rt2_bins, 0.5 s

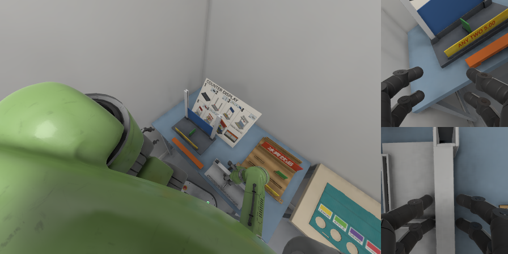R 316 -111 28, 7 24 -97, 96 -28 0, 30, tips 18 -23 147, 18 23 146, -18 23 146, -18 -22 147. L 270 401 127, 82 -25 -52, -52 -70 -49, 57, tips 19 36 146, 18 -36 146, -18 -36 147, -18 36 146. Base. Camera 88 33 842, 43 24 -87, 49 -87 0

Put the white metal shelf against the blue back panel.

0 128 128 128 128 128 128 247 128 143 122 128 109 120 128 109 120 128 148 119 128 128 128 128 128 128 140 128 128 128 128 128 128 128 128 128 128 128 128 128 128 128
